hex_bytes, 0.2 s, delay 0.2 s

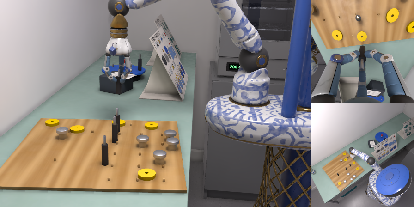R -122 350 1320, 0 100 -1, -79 0 61, 14, tips 0 -15 146, 13 8 146, -13 7 147. Base. Camera 530, 1 32 95, 100 -2 0

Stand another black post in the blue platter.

6429C2807800800800FFF800800800800800800800800800800800800
